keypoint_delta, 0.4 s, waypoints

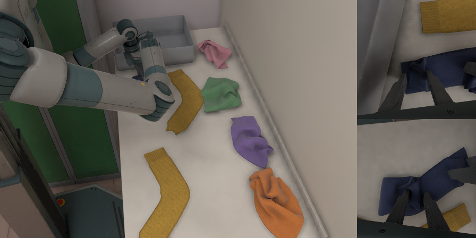R -110 1000 1091, 2 99 17, 14 -17 98, 36. L -177 1009 1210, 15 98 9, 53 0 -85, 48. Base. Camera 1029, -1 73 68, 100 1 0

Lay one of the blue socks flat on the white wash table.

R502479514500501501500500501 L500500500 B500500500
